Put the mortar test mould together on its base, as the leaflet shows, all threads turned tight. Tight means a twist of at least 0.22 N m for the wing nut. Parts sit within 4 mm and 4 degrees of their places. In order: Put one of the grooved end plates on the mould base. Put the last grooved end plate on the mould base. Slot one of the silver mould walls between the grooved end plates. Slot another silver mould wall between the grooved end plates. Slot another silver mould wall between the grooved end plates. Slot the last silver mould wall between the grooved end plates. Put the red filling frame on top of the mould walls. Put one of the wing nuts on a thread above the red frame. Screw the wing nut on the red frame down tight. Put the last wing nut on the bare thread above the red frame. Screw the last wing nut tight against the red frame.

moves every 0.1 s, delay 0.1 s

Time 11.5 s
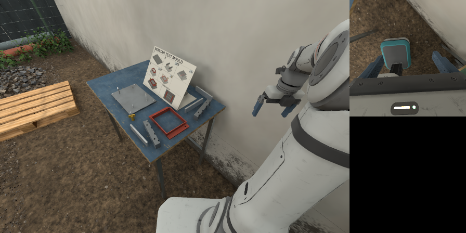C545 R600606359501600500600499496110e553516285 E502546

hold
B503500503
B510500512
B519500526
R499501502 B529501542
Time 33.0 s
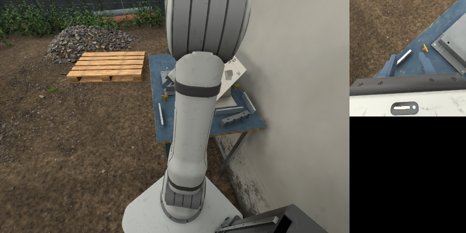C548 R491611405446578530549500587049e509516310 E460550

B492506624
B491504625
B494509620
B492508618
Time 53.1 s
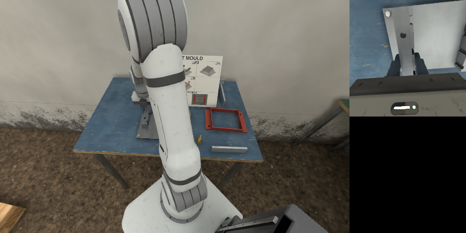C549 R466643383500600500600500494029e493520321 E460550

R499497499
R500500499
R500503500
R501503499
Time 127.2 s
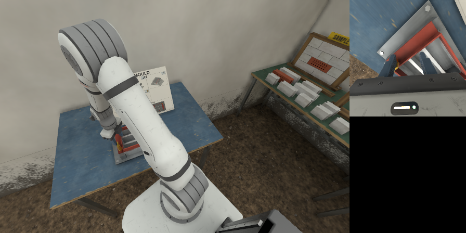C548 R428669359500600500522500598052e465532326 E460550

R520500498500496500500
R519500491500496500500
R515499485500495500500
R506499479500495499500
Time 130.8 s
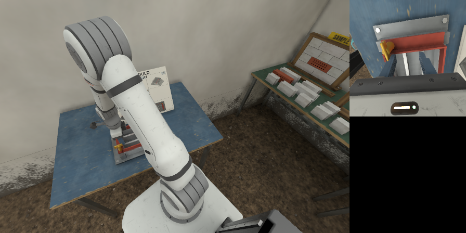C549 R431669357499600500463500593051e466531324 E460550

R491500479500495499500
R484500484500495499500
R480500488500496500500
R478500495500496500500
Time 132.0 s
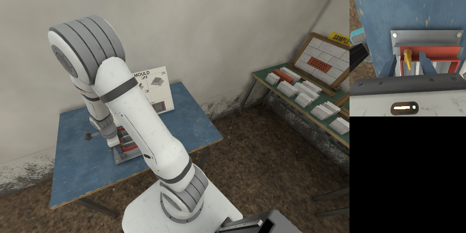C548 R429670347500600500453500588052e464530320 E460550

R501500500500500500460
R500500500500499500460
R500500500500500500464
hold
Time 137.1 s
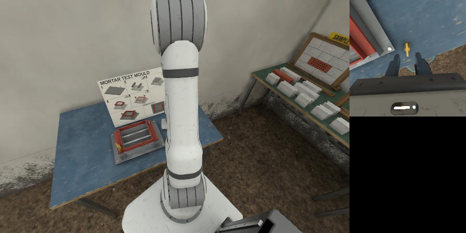C548 R500669363500600500600500506034e504523331 E460550

R498531500
R498537501
R499532500500499500500
R500522499
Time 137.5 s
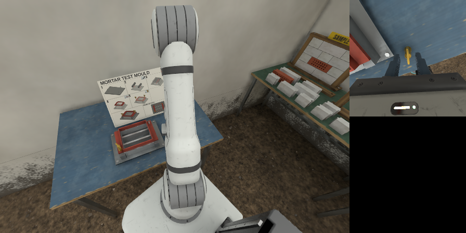C549 R500682363500600500600500506034e502532345 E460550

R501514499500500500466
R500506500
R500502500
hold
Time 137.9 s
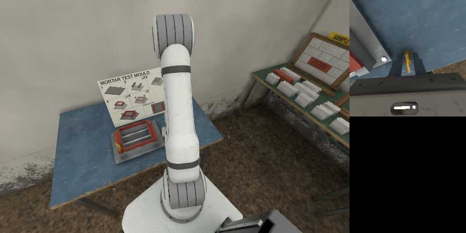C548 R500686364500600500600500506016e501536349 E460550

hold
hold
hold
hold
R500484500
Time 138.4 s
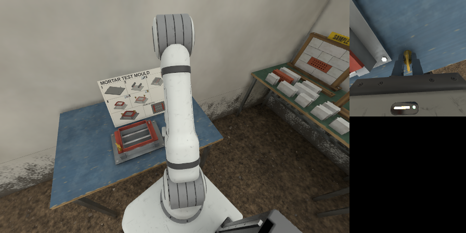C548 R500686364500600500600500506015e501536349 E460550

R500467500
R498452501501498500500
R494447504500496500500
R484451513500494500500
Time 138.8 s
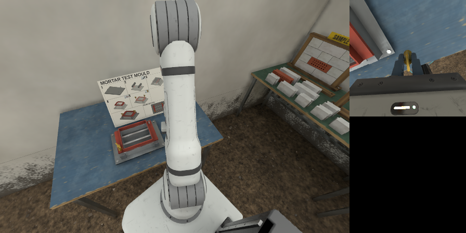C548 R499669364500600500600500509015e503524331 E460550

R473460521500492500500
R463473529500492500500
R457484533499492500500
R454490535499492500500
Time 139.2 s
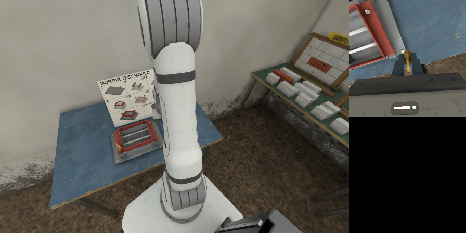C548 R485656375501600500598499520015e498521325 E460550

R454492535500492501500
R455497534501492501500
R458506532501493501500
R470521523500494500500
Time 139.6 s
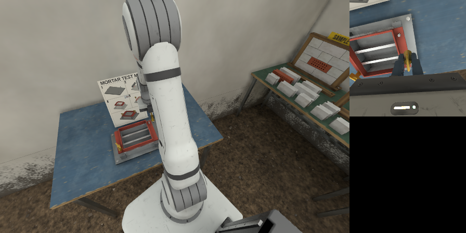C548 R467655389500600500595500531015e489526333 E460550

R484531512500495500500
R495526504
R499515501
R500506500
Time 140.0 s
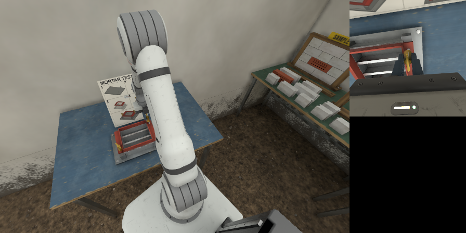C548 R462665392500600500594500535015e485533340 E460550

R501503499
hold
hold
R500499500
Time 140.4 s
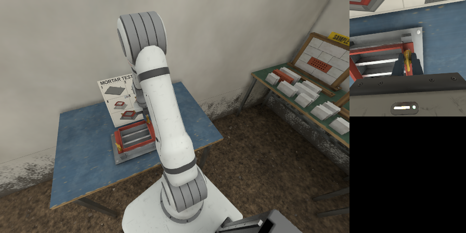C548 R462666392500600500594500535015e484533341 E460550

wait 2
R501501501
R502502502
R501502502
R500502500
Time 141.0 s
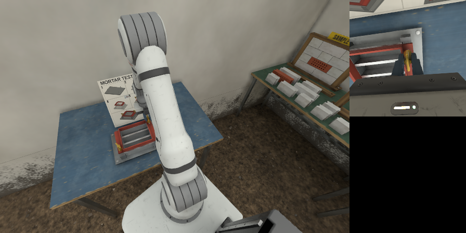C548 R463667393500600500594500535015e484533342 E460550

R500504499
R500506500
R500506500
R500505500
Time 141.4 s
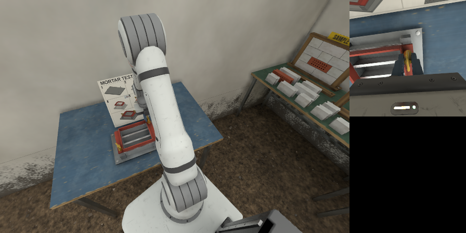C548 R463669392500600500594500535016e484535343 E460550

R500504500
R500503500500503501500
R500503500500522500500
R500503500500544500500
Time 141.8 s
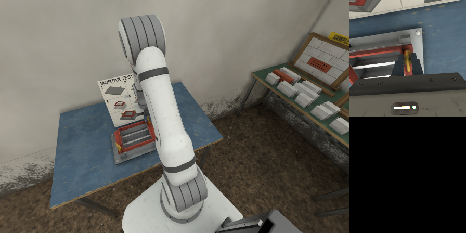C548 R463670393500600500597500524015e484535344 E460550

R500503500500556500500
R500503500500558500500
R500503500500558500500
R500503500500559500500
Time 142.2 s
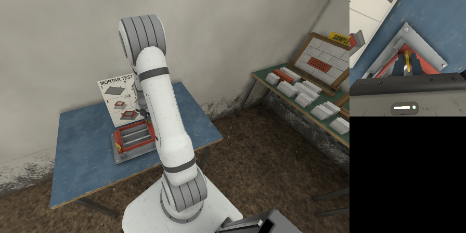C548 R463670393500600500585500448015e484535344 E460550

R500503500500559500500
R499503500500555499500
R499503500500536499500
R499503501500515500500
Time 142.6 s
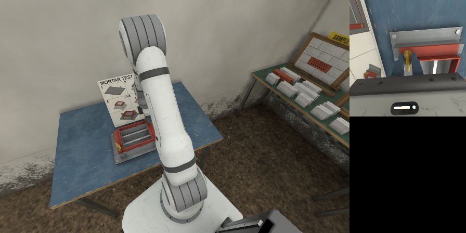C548 R463670392500600500531500405015e484535344 E460550

hold
hold
R499503501500500500537
hold
hold
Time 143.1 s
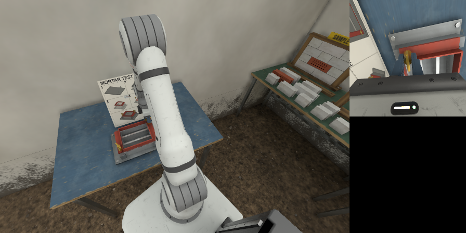C548 R463670392500600500529500404019e484535344 E460550

hold
hold
hold
hold
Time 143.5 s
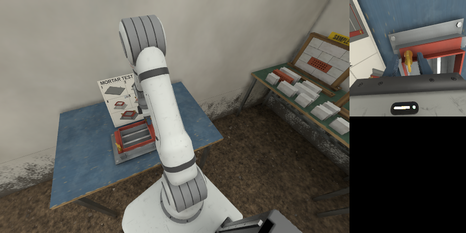C548 R463670392500600500529500404050e484535344 E460550

hold
R502499499
R511497497500495500500
R521494494500490500500
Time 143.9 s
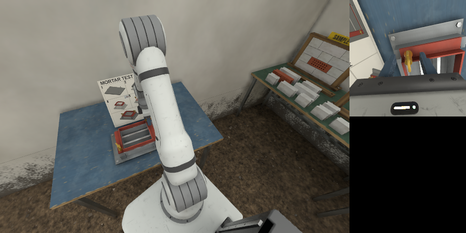C548 R464670392500600500529500404052e485535344 E460550

R524495489500488500500
R519498483500488500500
R509500481500488500500
R501500479500488500500
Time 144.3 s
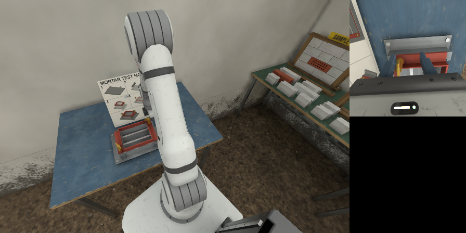C548 R472669387500600500545500411053e489531340 E460550

R494500482500488500500
R488500487500487500500
R483500493500487500500
R480500499500488500500
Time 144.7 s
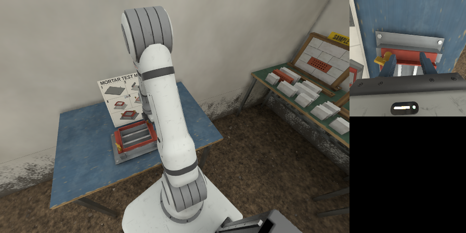C548 R469669381500600500560500420052e486530337 E460550

R482500509500488500500
R487500517499488500500
R496500523500487500500
R506500524500487500500
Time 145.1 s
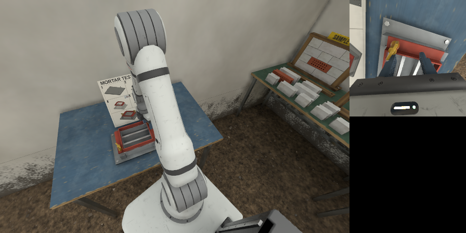C548 R463669385500600500573500432052e484532340 E460550

R513500523500488501500
R516500520500488501500
R520500512500488500500
R522500503501488500500
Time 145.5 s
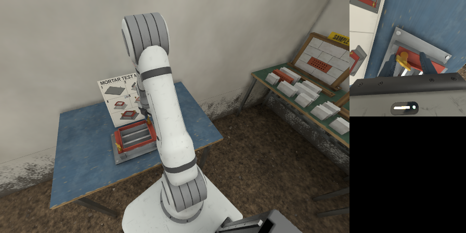C549 R468669393500600500584500446053e487534344 E460550

R521500493501488500500
R516500486500488500500
R507500482500488499500
R499499482500488499500
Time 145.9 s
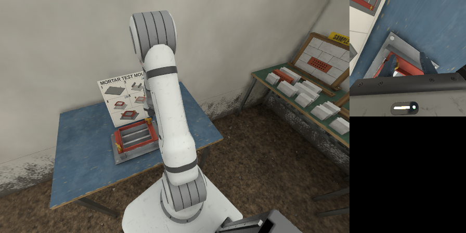C548 R475669390500600500593501463053e491532342 E460550

R492500483500488500500
R487500485499487500500
R482500494499487500500
R479500504500488500500
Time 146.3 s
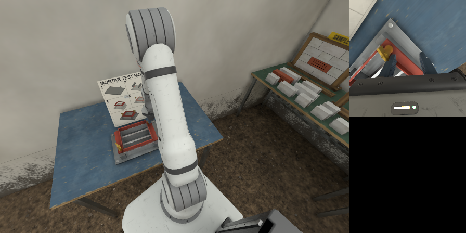C548 R472669385500600500598500478052e488531340 E460550

R483500514500488500500
R489499521500488500500
R495500525500488500500
R500500526500488501500
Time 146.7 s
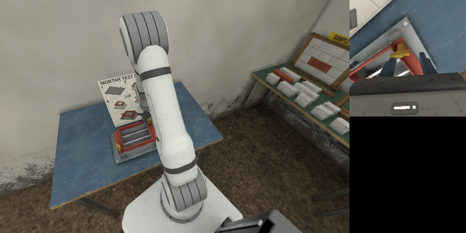C548 R466669390500600500600500495052e485534343 E460550

R507500523500488501500
R515500518500488500500
R520500509501488500500
R521500501501488500500
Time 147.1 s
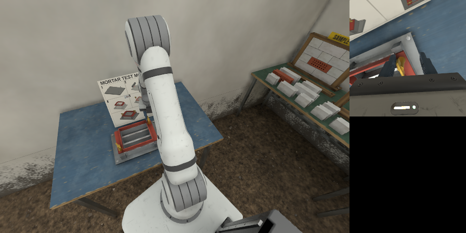C548 R470669399500600500599500515053e488536346 E460550

R517500492500488500500
R511499485500487500500
R505499481500487500500
R501500480500488500500
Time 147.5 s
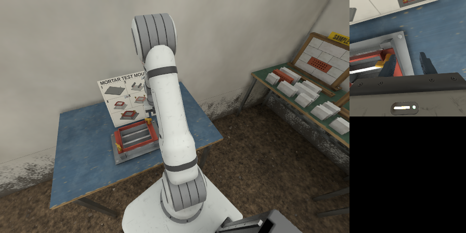C549 R475669395499600500595500530052e491534344 E460550

R492500483500488500500
R482500490500488500500
R477500498499487499500
R477500507499487500500
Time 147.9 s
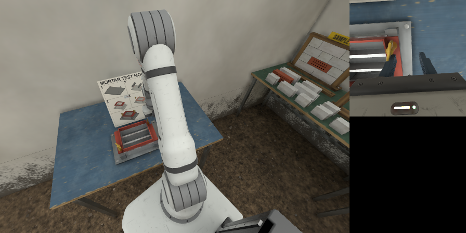C548 R470669390500600500588500548052e487533342 E460550

R480500516500488500500
R484500520500488501500
R491500523500488500500
R499500524500488500500
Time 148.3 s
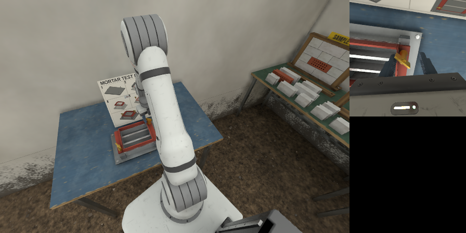C548 R464669396500600500579500561052e484536346 E460550

R508500521500488500500
R515500516500488501500
R518500506501488501500
R518500496501488500500
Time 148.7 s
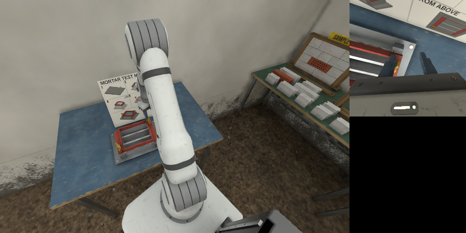C549 R468669404499600500566500576052e487538349 E460550

R516499488500488500500
R513499485500488500500
R505500482500487500500
R495500480500487499500
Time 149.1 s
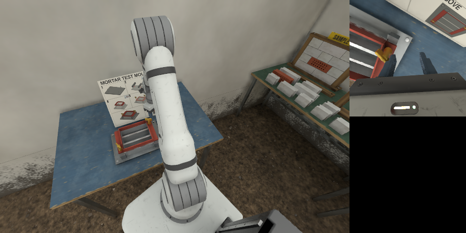C548 R473669399499600500553500585052e489535346 E460550

R484500484500488499500
R478500490500488500500
R476500498499488500500
R476500505499488500500
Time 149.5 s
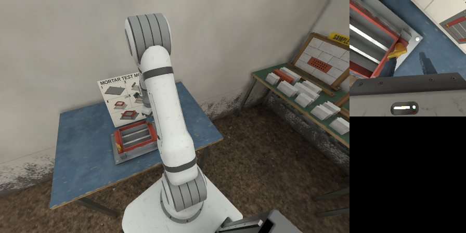C548 R467669394500600501537500593052e485535344 E460550

R477500512500488500500
R483500513500488501500
R499501498
R513501481500497500500
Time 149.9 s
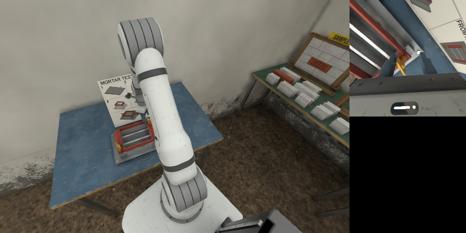C548 R459669398500600500521500598053e482537345 E460550

R514500480
hold
hold
R500501501500501500460
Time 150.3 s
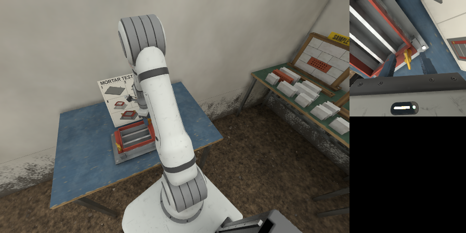C548 R463670392500600500520500598052e484535343 E460550

R501500499500500500460
R500499499500500500460
R500499500500500500460
R500500500500500500464
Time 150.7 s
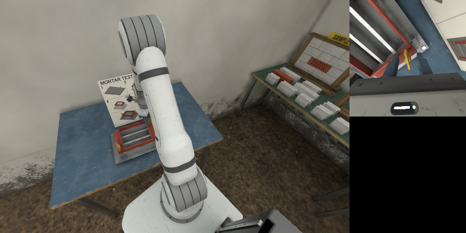C548 R463670392500600500520500598031e484535343 E460550

hold
R500500500
hold
hold
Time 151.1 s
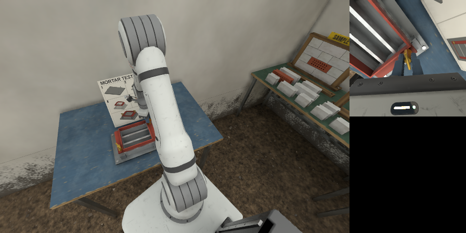C548 R463670392500600500520500598015e484535343 E460550

hold
R500500501500523500500
R500500501500546500500
R500500501500557500500
R500500501500558500500
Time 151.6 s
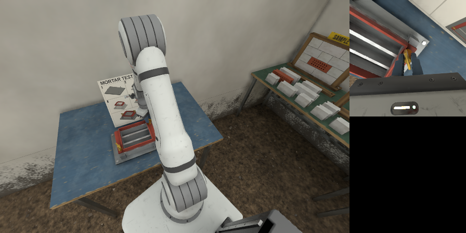C548 R463670392500600500565500576015e484535343 E460550

R500500501500558500500
R500500500500559499500
R500500500500559499500
R500500500500555500500
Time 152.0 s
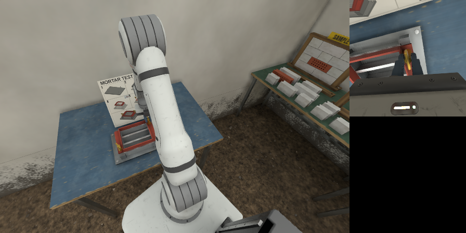C548 R463670392500600500600500494015e484535343 E460550

R500500500500535500500
R499500500500515500500
hold
hold
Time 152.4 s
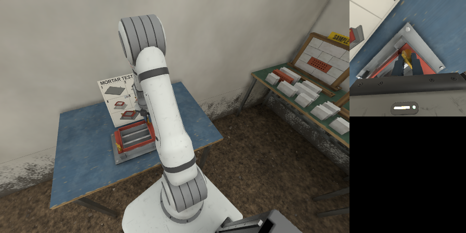C548 R463670392500600500597500474016e484535343 E460550

R499500500500502500519
hold
hold
hold
